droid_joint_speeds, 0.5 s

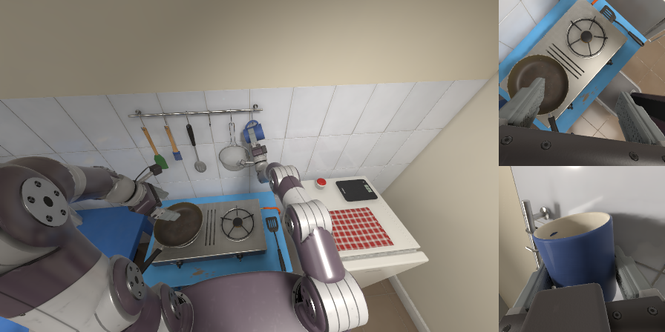R joints -5 70 18 55 -6 -86 74, 743 -101 1298, 82 18 55, 58 -23 -78, 76. L joints 26 6 -3 132 36 47 70, 365 232 1291, 25 -35 -90, -85 -53 -3, 94. Torso joints 921. Camera 24 -8 1799, 70 -7 -71, -11 -99 0

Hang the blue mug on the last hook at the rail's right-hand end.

[0.00, -0.01, 0.02, 0.02, 0.00, -0.03, 0.00, 0.00, 0.00, 0.00, 0.00, 0.00, 0.00, 0.00, 0.00, 0.00, 0.000]
